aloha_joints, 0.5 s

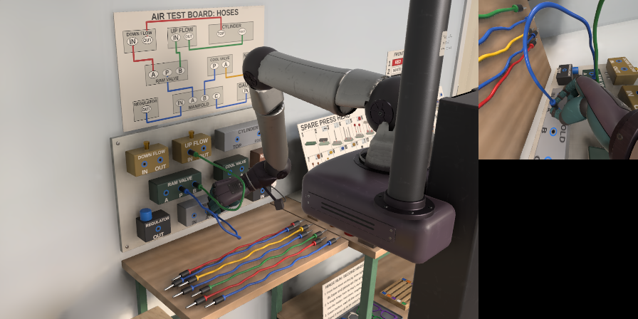R joints -1 86 -26 79 -62 -73 -21, 624 -6 952, 66 11 -75, 0 99 14, 4, tips 16 33 124, 16 60 126, 7 45 62, -10 43 56, -22 42 51. Torso joints 964. Base. Camera -405 790 1604, 71 -61 -35, -66 -75 0
[-0.014, 1.495, -0.447, 1.387, -1.085, -1.276, -0.361, 0.05, 0.016, 0.033, 0.124, 0.016, 0.060, 0.126, 0.007, 0.045, 0.062, -0.010, 0.043, 0.056, -0.022, 0.042, 0.051, 0.964, 0.000, 0.000, 0.000]

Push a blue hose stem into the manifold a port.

[-0.014, 1.495, -0.447, 1.385, -1.085, -1.276, -0.360, 0.10, 0.015, 0.030, 0.124, 0.015, 0.064, 0.126, 0.007, 0.044, 0.069, -0.010, 0.041, 0.062, -0.021, 0.040, 0.056, 0.964, 0.000, 0.000, 0.000]
